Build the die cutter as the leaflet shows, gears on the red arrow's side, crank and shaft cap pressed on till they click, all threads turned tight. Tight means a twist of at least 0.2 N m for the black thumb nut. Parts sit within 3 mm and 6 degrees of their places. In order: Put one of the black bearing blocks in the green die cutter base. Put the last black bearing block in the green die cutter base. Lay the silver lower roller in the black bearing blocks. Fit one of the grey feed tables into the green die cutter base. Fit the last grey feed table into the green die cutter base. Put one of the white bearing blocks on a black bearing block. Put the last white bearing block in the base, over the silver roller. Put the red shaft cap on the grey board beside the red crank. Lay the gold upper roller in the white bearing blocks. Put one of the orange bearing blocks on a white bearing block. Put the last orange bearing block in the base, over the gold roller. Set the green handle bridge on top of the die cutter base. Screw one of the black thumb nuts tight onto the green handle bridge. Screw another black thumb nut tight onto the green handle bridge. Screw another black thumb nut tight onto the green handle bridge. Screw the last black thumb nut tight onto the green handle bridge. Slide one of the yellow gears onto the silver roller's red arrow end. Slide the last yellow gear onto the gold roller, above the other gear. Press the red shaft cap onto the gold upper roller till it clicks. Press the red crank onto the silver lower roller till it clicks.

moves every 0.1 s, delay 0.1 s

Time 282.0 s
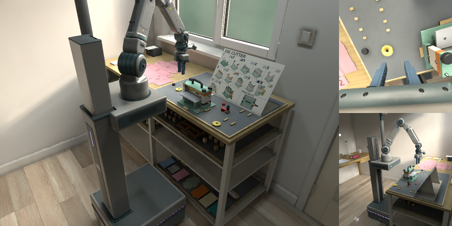C531 R520650618500600500550500413037e479524580

R484514533501455500500
R484517533501454500500
R484521532501455501500
R485527529500459500500
R487532525500465500500
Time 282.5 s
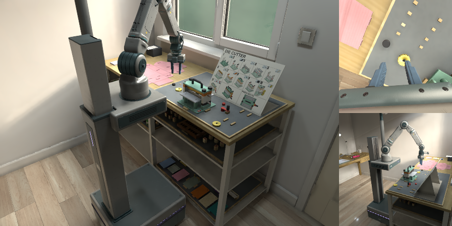C531 R513657634500600500595500469040e484532588

R491532517500477500500
R496526508501489500500
R499515502501496500500
hold
hold
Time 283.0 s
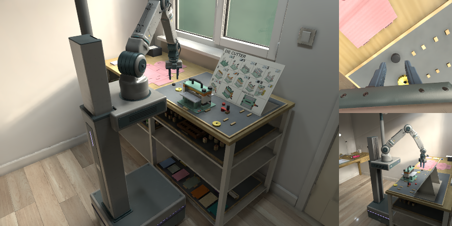C531 R509671643500600500599500512040e489542597

hold
hold
R500509500
R500517500
R500523500
R501522500
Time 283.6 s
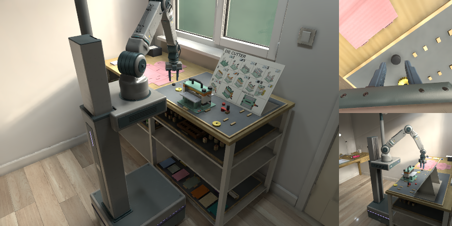C531 R509675643500600500599500512040e490544598

R500516499
R500510500
R500504500
hold
hold
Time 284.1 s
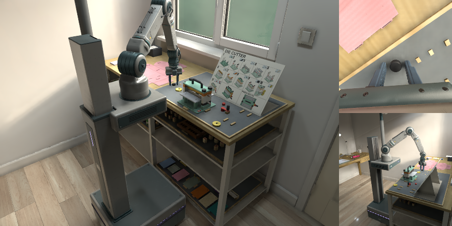C531 R509682643500600500599500512040e491549601

R500500500500500500460
hold
hold
hold
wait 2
R501489497500497500500
